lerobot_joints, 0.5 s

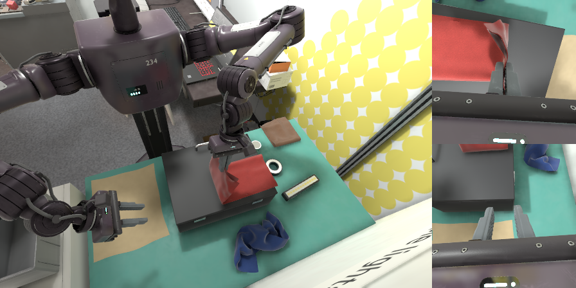R joints 110 62 -109 104 -48 36 61, 506 -144 251, 5 70 -71, 100 -8 0, 30. L joints 124 47 -112 118 -68 15 159, 471 132 252, 20 -19 -96, -8 -98 18, 3. Torso joints 711. Base. Camera 743 -65 848, -50 30 -82, 44 90 6
{"right_j1.pos": 109.6, "right_j2.pos": 62.1, "right_j3.pos": -109.4, "right_j4.pos": 104.2, "right_j5.pos": -47.7, "right_j6.pos": 36.3, "right_j7.pos": 60.6, "right_grip.pos": 28, "left_j1.pos": 124.0, "left_j2.pos": 46.5, "left_j3.pos": -112.0, "left_j4.pos": 117.5, "left_j5.pos": -67.6, "left_j6.pos": 14.5, "left_j7.pos": 159.0, "left_grip.pos": 3, "t1.pos": 711.1, "forward.pos": 0.0, "left.pos": 0.0, "turn_left.pos": 0.0}

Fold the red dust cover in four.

{"right_j1.pos": 109.5, "right_j2.pos": 62.0, "right_j3.pos": -109.4, "right_j4.pos": 104.1, "right_j5.pos": -47.6, "right_j6.pos": 36.2, "right_j7.pos": 60.5, "right_grip.pos": 28, "left_j1.pos": 122.5, "left_j2.pos": 63.8, "left_j3.pos": -113.4, "left_j4.pos": 116.5, "left_j5.pos": -63.0, "left_j6.pos": 20.3, "left_j7.pos": 145.8, "left_grip.pos": 0, "t1.pos": 711.6, "forward.pos": -0.2, "left.pos": 0.2, "turn_left.pos": 0.0}
